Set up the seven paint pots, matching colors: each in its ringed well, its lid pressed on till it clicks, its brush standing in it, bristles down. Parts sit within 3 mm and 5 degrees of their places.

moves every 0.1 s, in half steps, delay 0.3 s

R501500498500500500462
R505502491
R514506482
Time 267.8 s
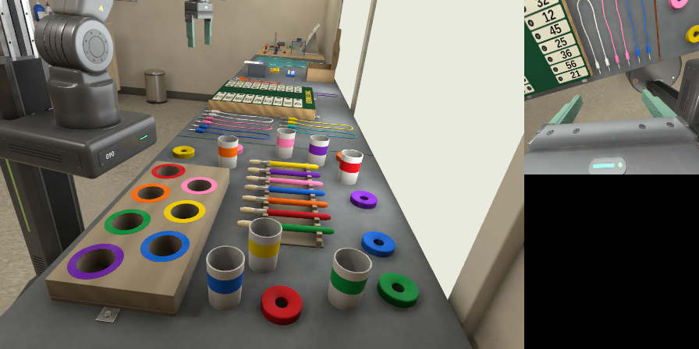C527 R450532549500600500471500404110e410423483

R530512464
R548520446
R563528431
R569532423
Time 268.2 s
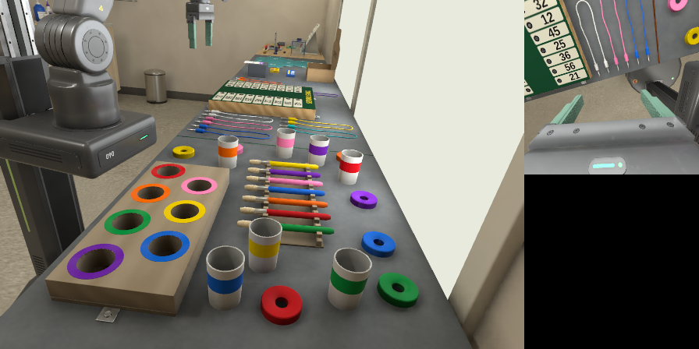C527 R454534546500600500471500404084e411423483

R571534420
R573532421
R573532421
R574534419
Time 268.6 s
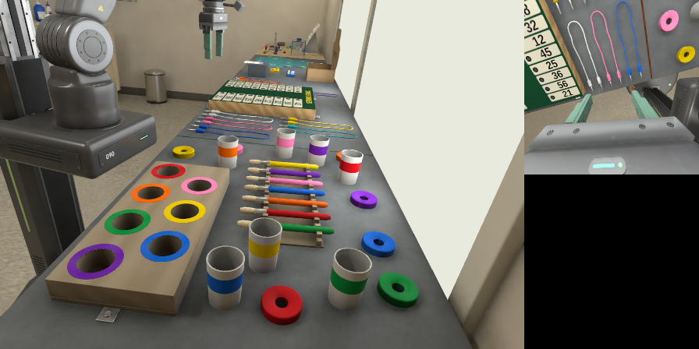C527 R468541530499600500471500404072e417423480

R572534418
R571534420
R571532420
R573532421
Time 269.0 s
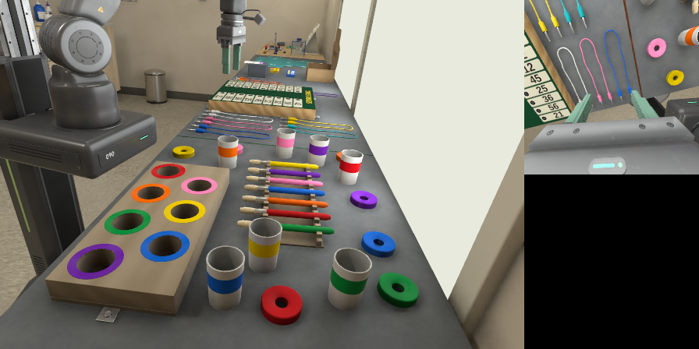C527 R484548513499600500471500404072e427425479

R573532421
R573534421
R571534420
R571532420
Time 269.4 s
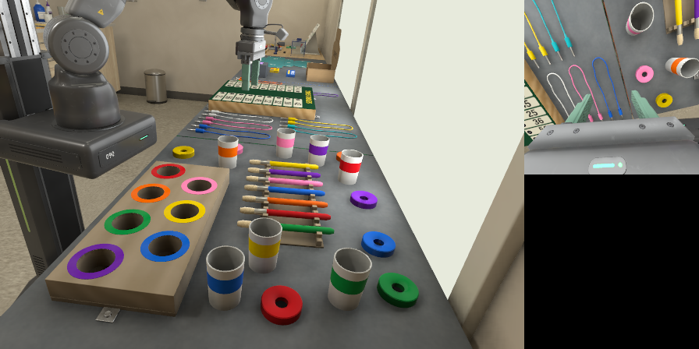C527 R500556496499600500471500404072e440429477

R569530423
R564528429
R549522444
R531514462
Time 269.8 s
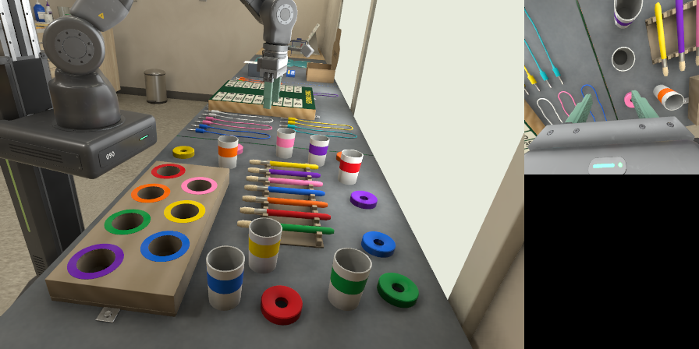C527 R516563479499600500471500404072e454436472

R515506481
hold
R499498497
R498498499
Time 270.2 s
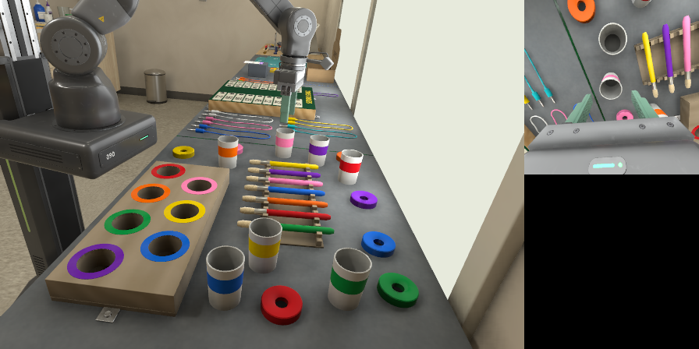C527 R524567470499600500471500404072e461440469

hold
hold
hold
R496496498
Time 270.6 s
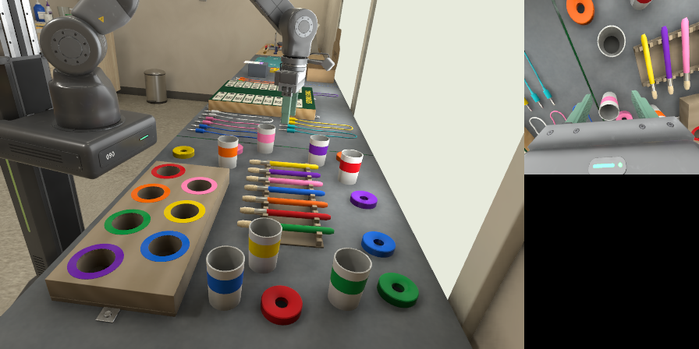C527 R524567470500600500471500404072e462440469

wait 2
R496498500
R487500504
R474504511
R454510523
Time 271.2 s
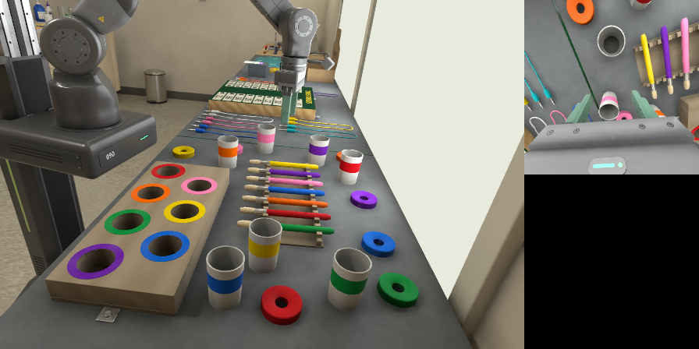C527 R524567470500600500471500404072e461440469

R439516531
R443526527
R459536519
R477544510
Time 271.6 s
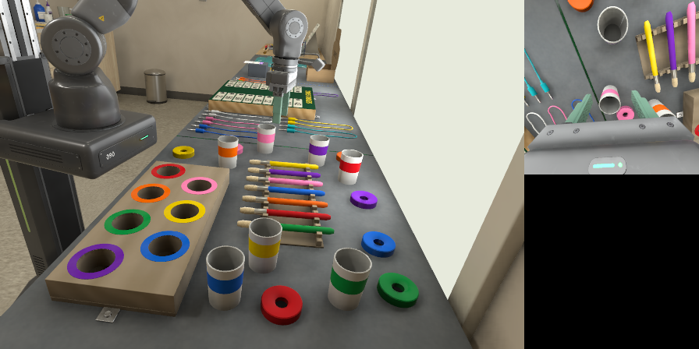C527 R515569475500600500471500404072e458438472

R492546503
R498538499
R501524498
R498510499
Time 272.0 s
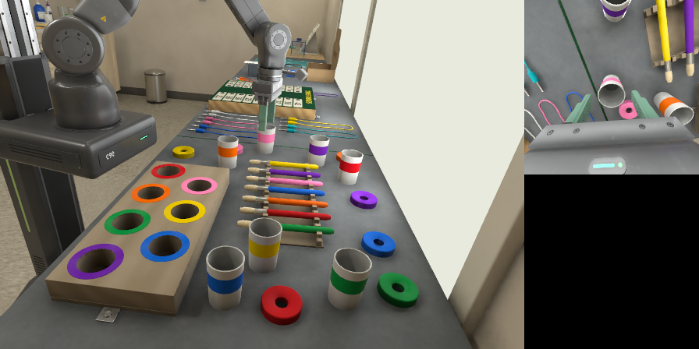C527 R510578478500600500471500404072e461441476

hold
hold
R498498499501500498476
hold
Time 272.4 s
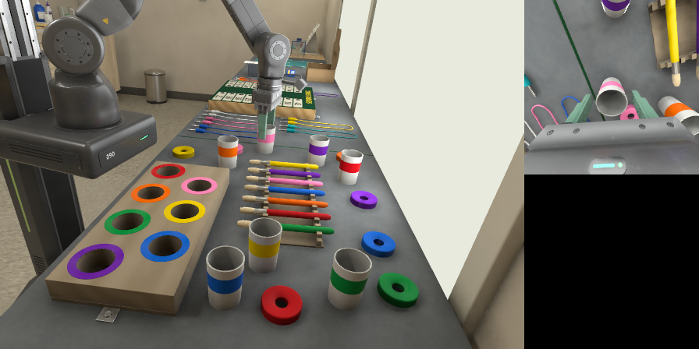C527 R510582478500600500471500404072e463443477

hold
hold
hold
hold
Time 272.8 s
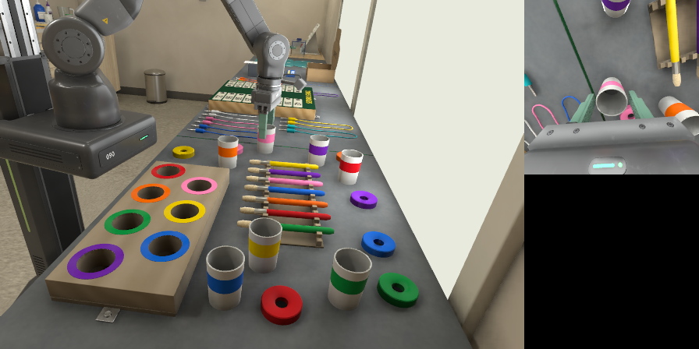C527 R510582478500600500471500404051e463443476

R498486499500500500496
R497472496
R497446494
R491426486
R484418469
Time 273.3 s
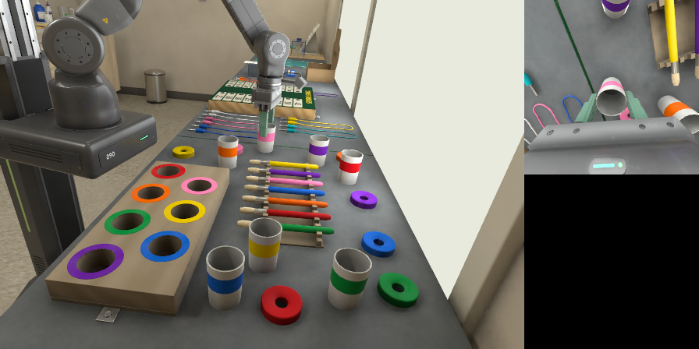C527 R510579478500600500471500404050e461441476

R476422451
R465436432
R459454418
R457476410
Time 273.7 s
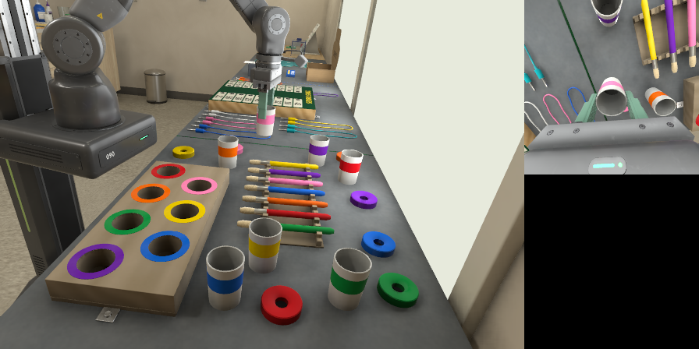C527 R507563472501600500471501404050e449432468

R454492406
R455502404
R455506404
R455508404
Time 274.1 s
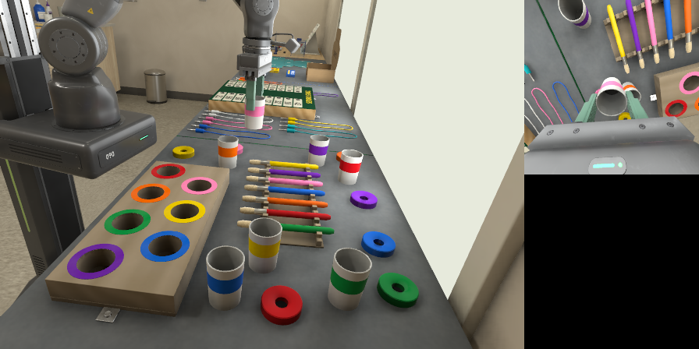C527 R498557453500600501471501404050e440426458

R455508404
R452508405
R454510406
R454514406
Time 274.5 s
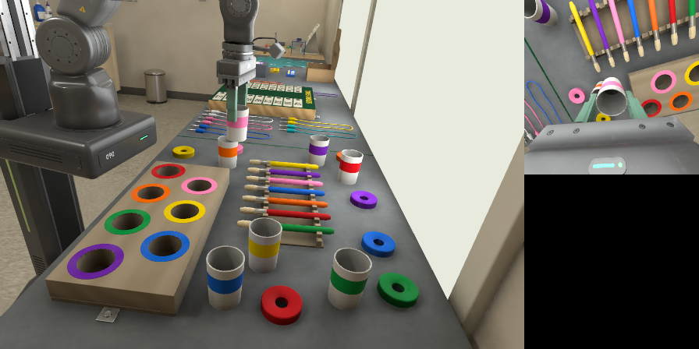C527 R488558432500600501471501404050e437424449

R456520407
R462526417
R468532432
R479532458
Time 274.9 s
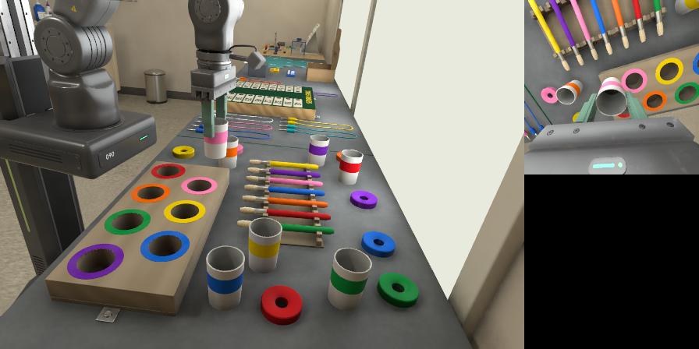C527 R479561412501600501471501404050e437425440

R490526481
R497514494
hold
hold
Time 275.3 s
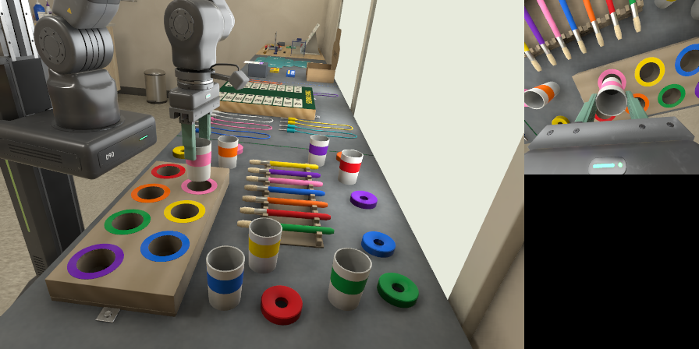C527 R474568402500600501471501404050e441428432

hold
hold
R499500502
R501500503
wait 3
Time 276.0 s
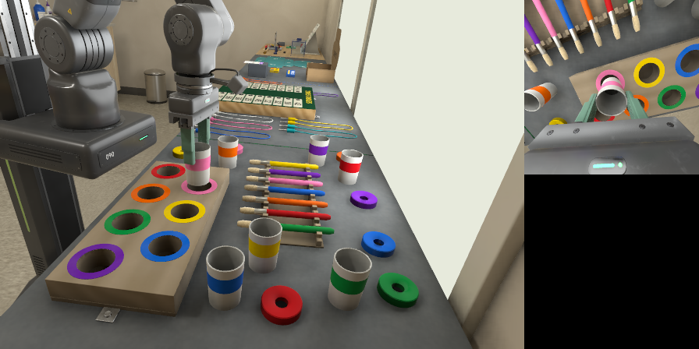C527 R474569401500600500471500404050e442428432

R499512502
R500526504
R500538504
R499542502
R500536500
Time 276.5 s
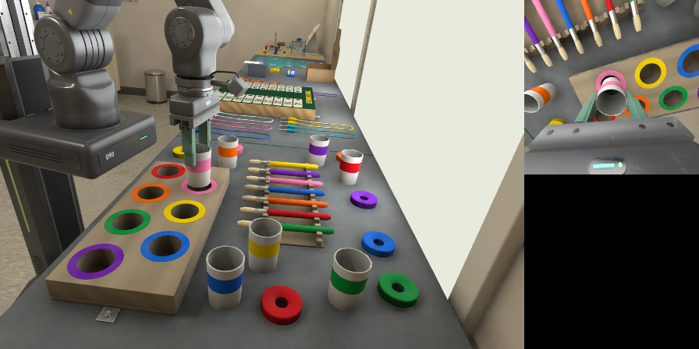C527 R474571402500600500471500404050e445430431

R500522500498500499522
R499510502
R497502501500500500500
R497500501
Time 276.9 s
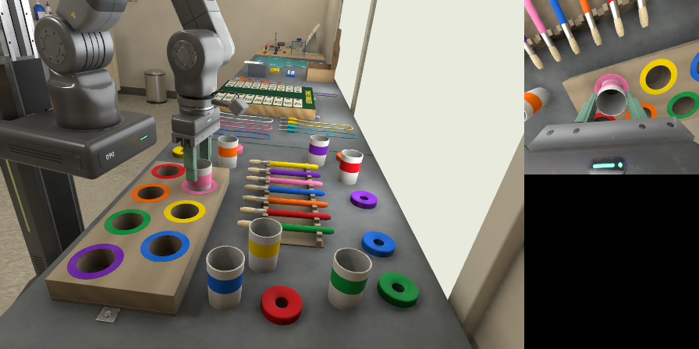C527 R475579402500600500471500404050e452434428

hold
hold
hold
hold
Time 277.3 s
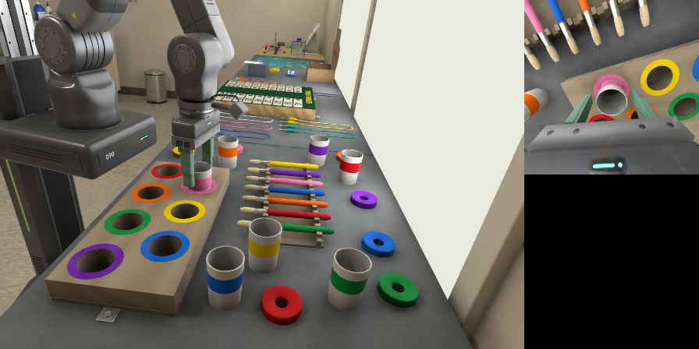C527 R474580402500600500471500404072e453435428

R499484502
R499470502
R502456501
R509452505
R529462513
R553476523
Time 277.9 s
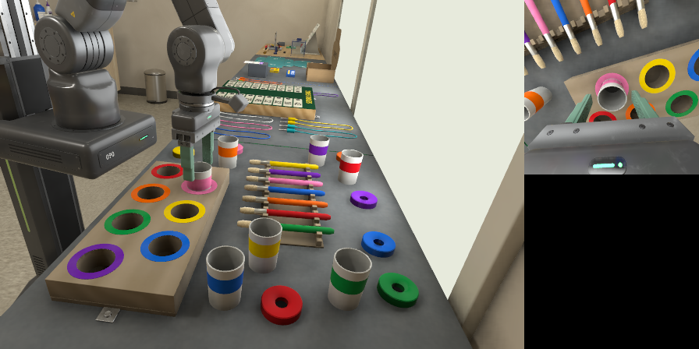C527 R475574402500600500471500404072e448431430

R578486532
R595490538
R602494542
R602496542
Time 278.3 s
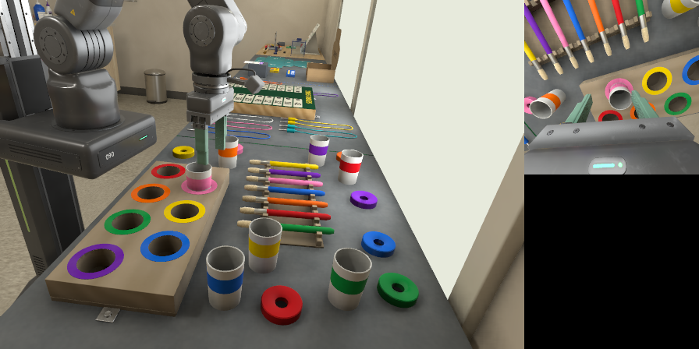C527 R486568407500600500471500404072e447430435

R602498542
R602498542
R602498542
R600498541
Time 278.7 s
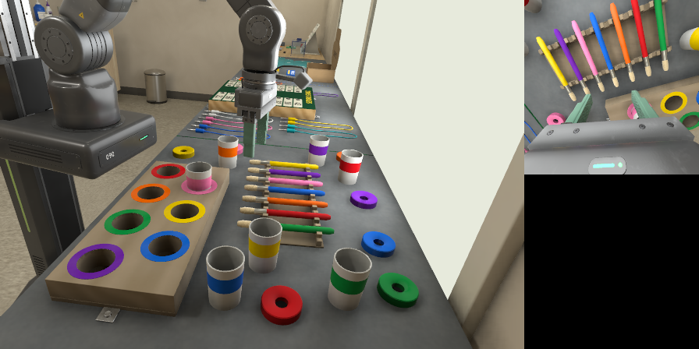C527 R508567416500600500471500404072e457435441

R600496541
R600496541
R602498542
R601498539
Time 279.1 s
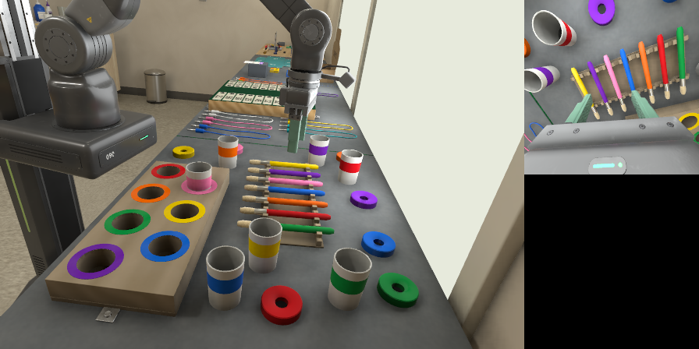C527 R531567425500600500471500404072e468443445

R593498537
R584498534
R561498525
R536498514
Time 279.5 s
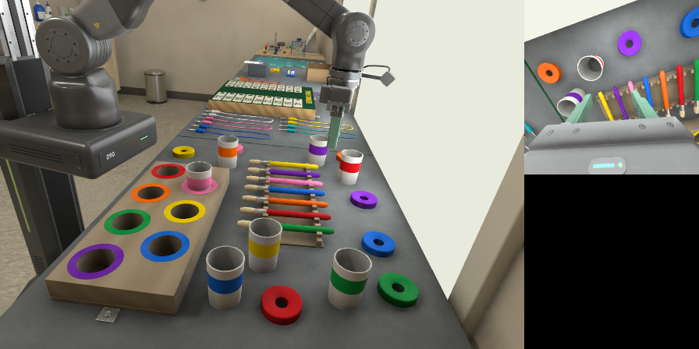C527 R553567433500600500471500404072e479454450

R515496506
hold
hold
hold
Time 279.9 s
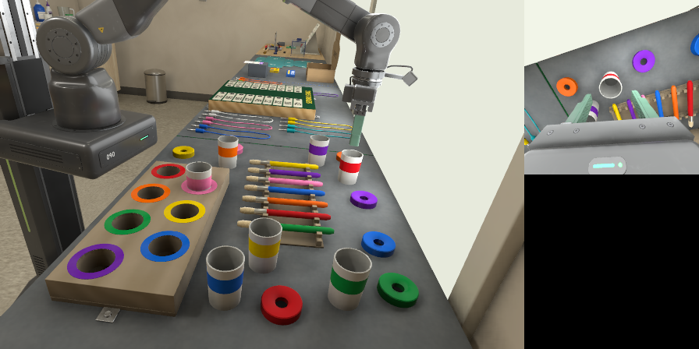C527 R562567437500600500471500404072e484460452

hold
hold
R496498498
hold
R496498498
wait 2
R498508499
R497518501
R497536501
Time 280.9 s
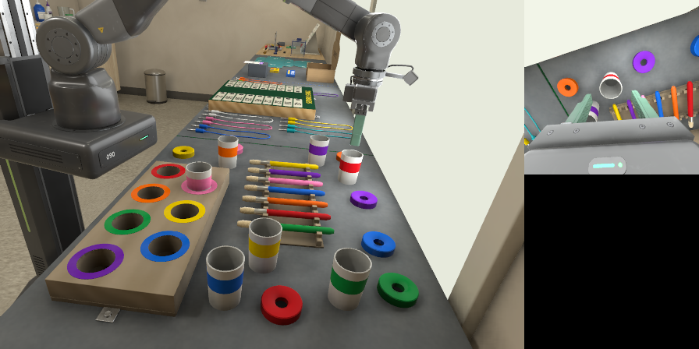C527 R562566437500600500471500404072e484460452

R497550501
R497550501
R498540499
R498528499
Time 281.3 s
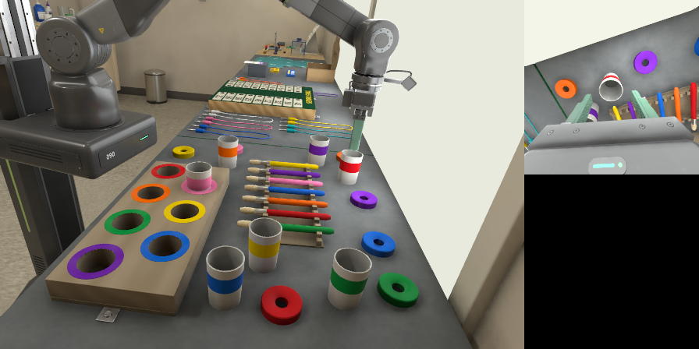C527 R562572437500600500471500404072e486463452

R498516499
R497506501
hold
R498500499
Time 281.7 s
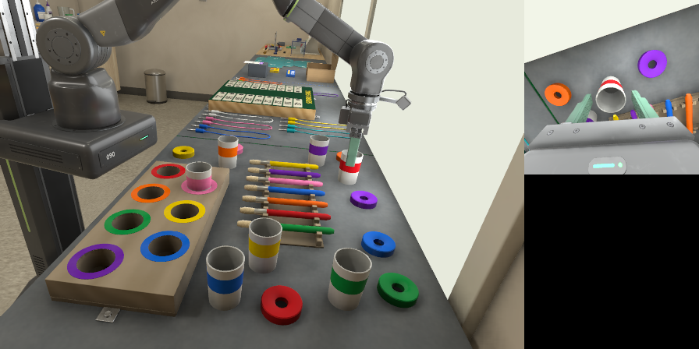C527 R562581437500600500471500404072e489467452

R498500499500500500476
hold
hold
hold
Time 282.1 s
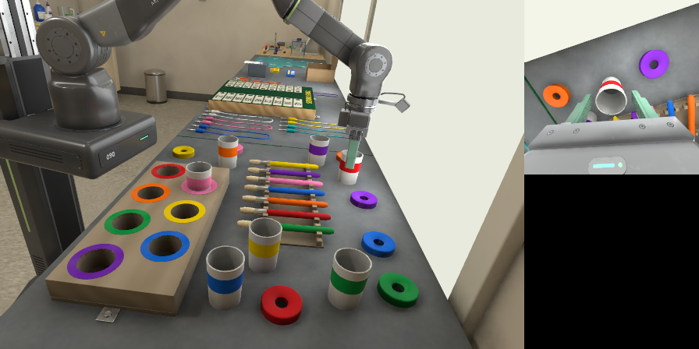C527 R562581437500600500471500404072e489467452

R498498499500500500496
hold
hold
hold
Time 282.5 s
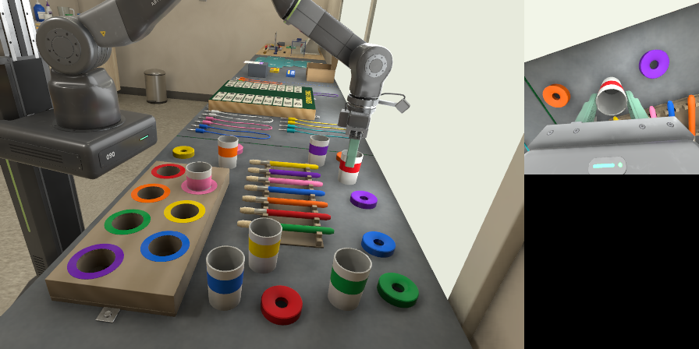C527 R562582437500600500471500404050e489467452

R498486499
R496470498
R482452495
R463444492
R434448488
R412460483
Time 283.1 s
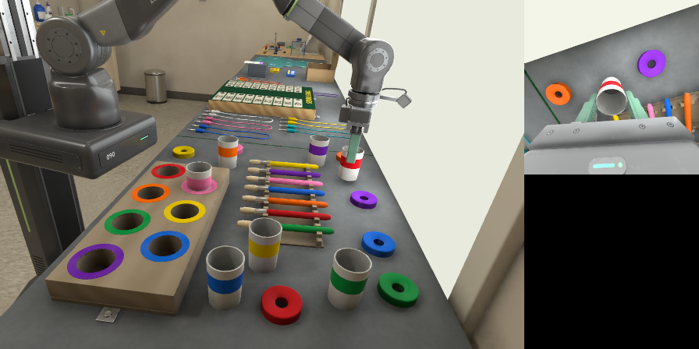C527 R561576437500600500471500404050e486463452

R398474479
R394486479
R394496479
R394500479
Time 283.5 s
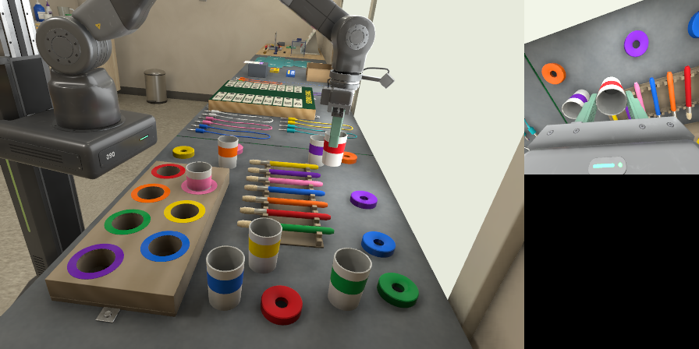C527 R544567434501600500471500404050e474449450

R393500480
R393500480
R393500480
R394500479
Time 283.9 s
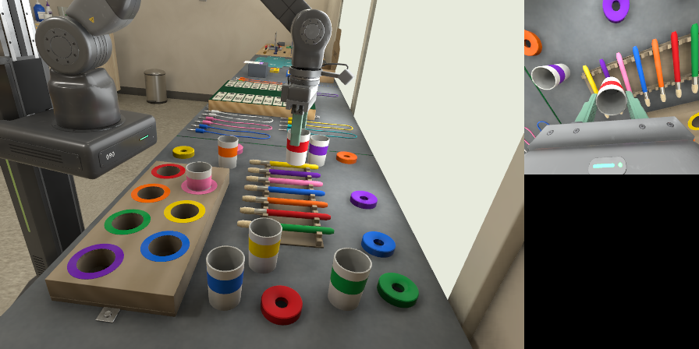C527 R521567429500600500471500404050e462439448

R392500478
R393502480
R393500480
R393500480
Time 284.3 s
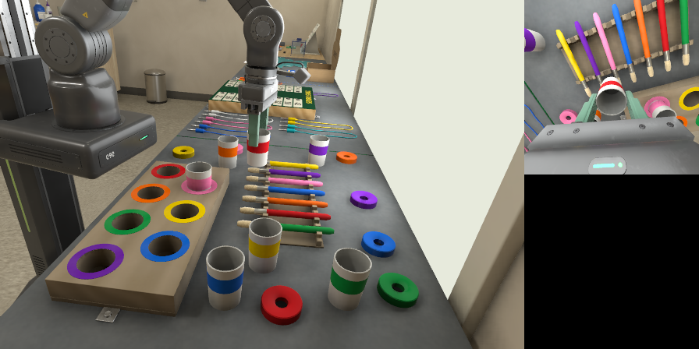C527 R498567424500600500471500404050e451431445

R394500479
R396500480
R402500481
R413502484
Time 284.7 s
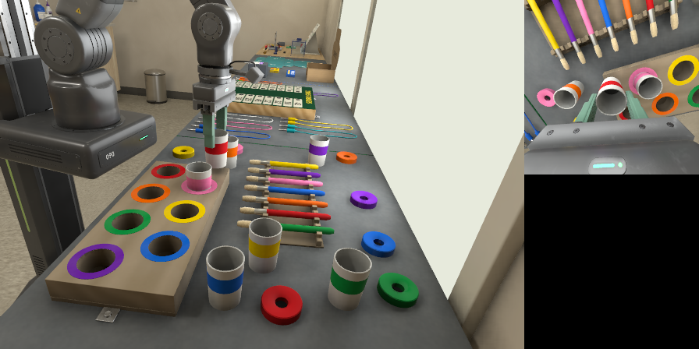C527 R475568420500600500471500404050e440426443

R438502490
R461500493
hold
R496500500
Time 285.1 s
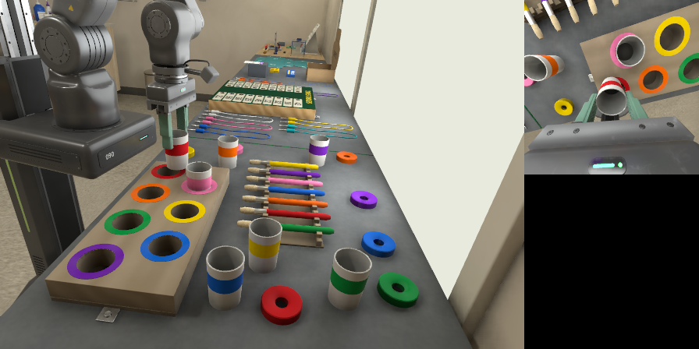C527 R457568417500600500471500404050e433423440

R500500500
hold
hold
hold
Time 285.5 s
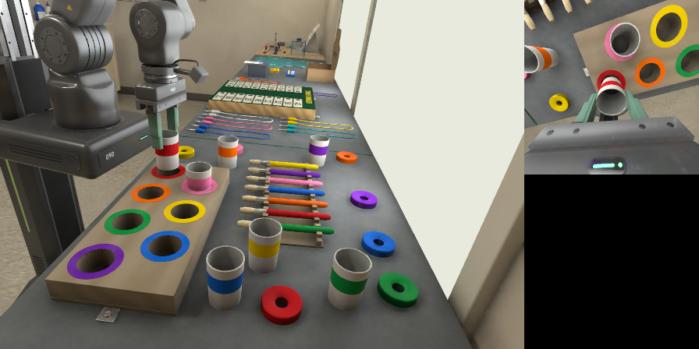C527 R455568416500600500471500404050e432423440

hold
R501500503
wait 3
R498512499
R498528499
R499540502
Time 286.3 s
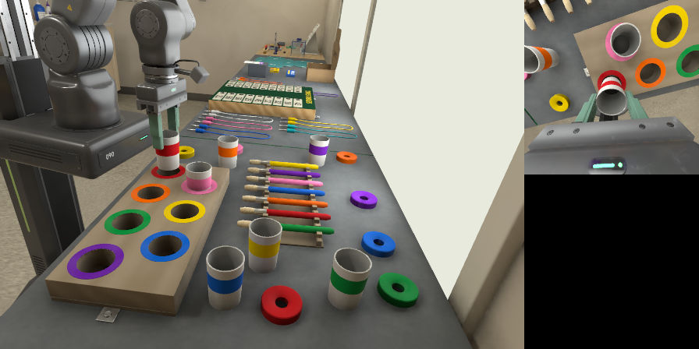C527 R455568416500600500471500404050e432423440

R499544502
R500536500
R500524500500500500522
R500512500
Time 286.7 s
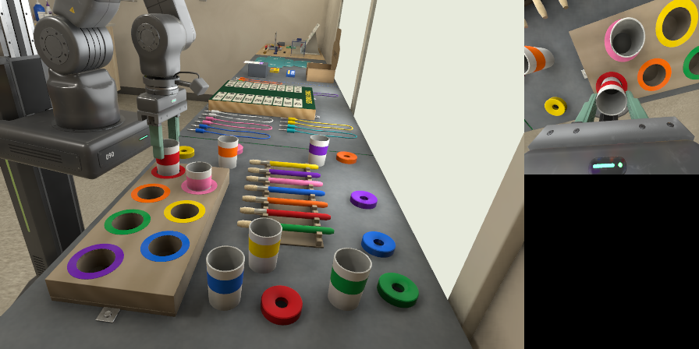C527 R455576416500600500471500404050e443428437

hold
hold
hold
hold
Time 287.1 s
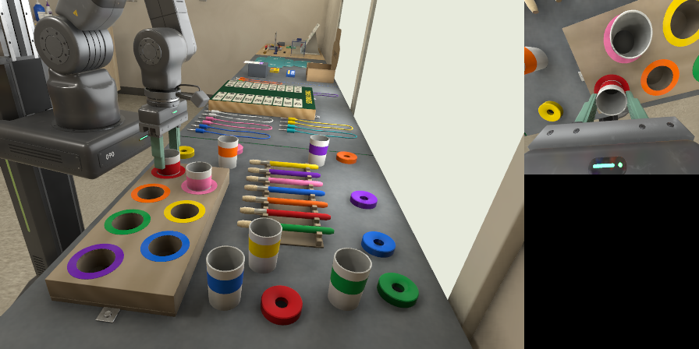C527 R455580416500600500471500404070e448431435

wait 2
R499486502
R499472502
R499458502
R505450507
R519458524
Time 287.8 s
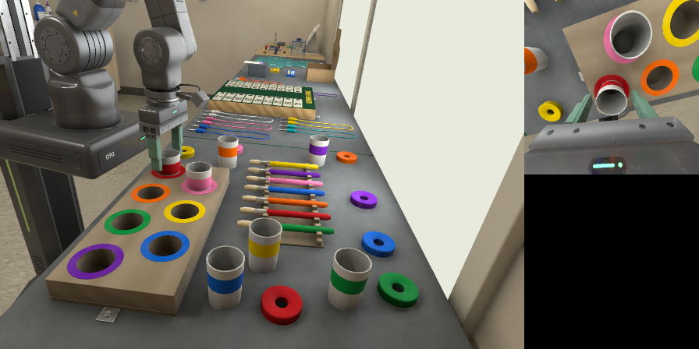C527 R455578416500600500471500404072e444428437

R537474542
R557486559
R569490572
R574494579
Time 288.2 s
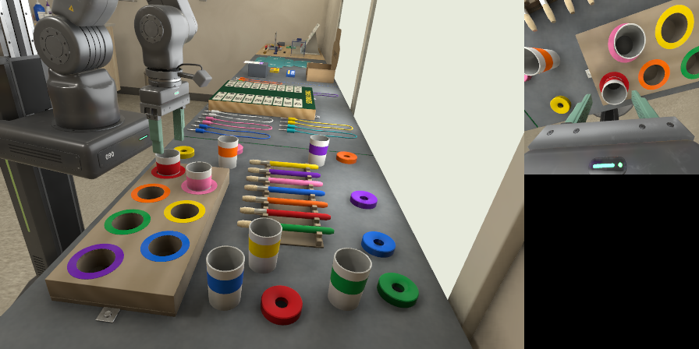C527 R458569420500600500471500404072e434423443

R574496579
R570498574
R561498565
R544498545
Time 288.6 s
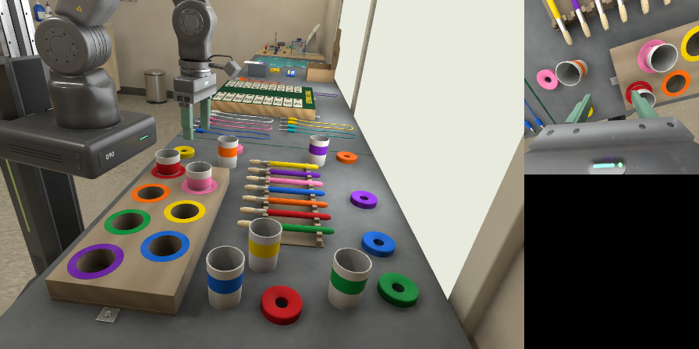C527 R473567435499600499471499404072e438425452

R526500527
R511500513
hold
hold
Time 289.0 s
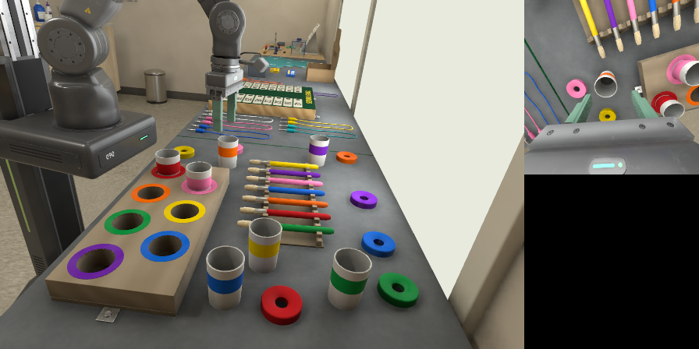C527 R484566448499600499471499404072e442427458

hold
hold
hold
hold
hold
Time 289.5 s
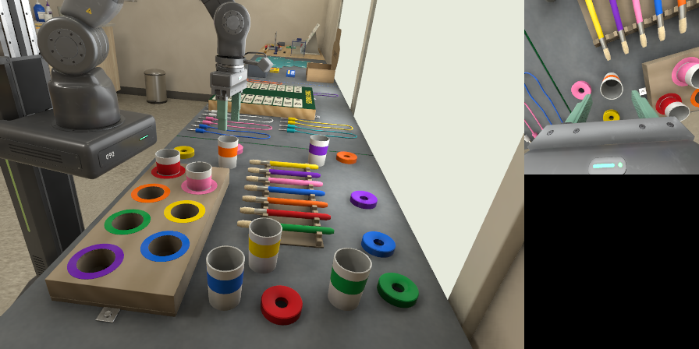C527 R485567449500600500471500404072e442427458

R496508498
R496518500
R497536501
R497550501
R498550499
R498540499501500498500
R498528499
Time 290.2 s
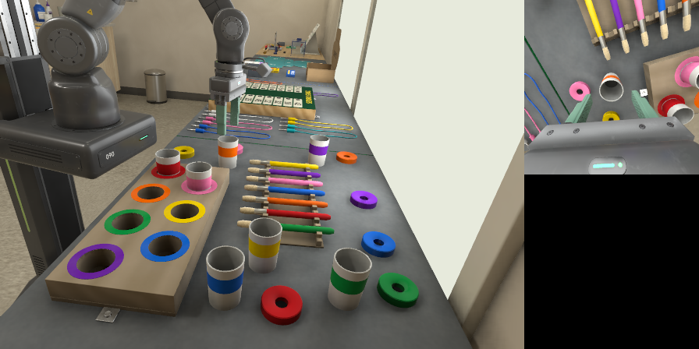C527 R485572449500600500471500404072e449431459

R497518501
R497508501
R498502499
hold
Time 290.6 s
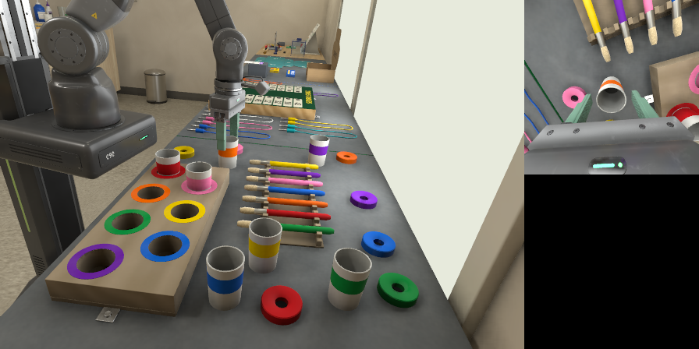C527 R485581449500600500471500404072e456435460

R498500499500500500475
hold
hold
hold
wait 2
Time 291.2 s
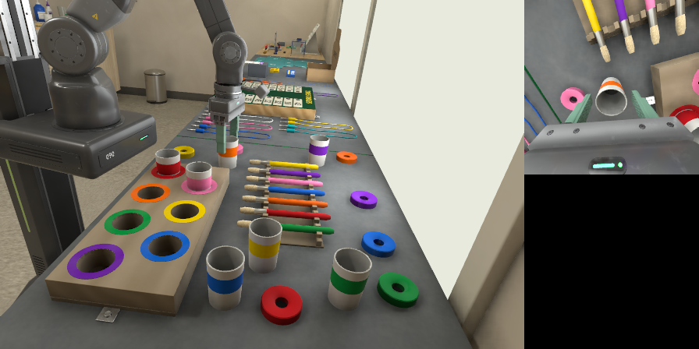C527 R485581449500600500471500404072e457435460

hold
hold
R498486499500500500496
R496468498
R492444489
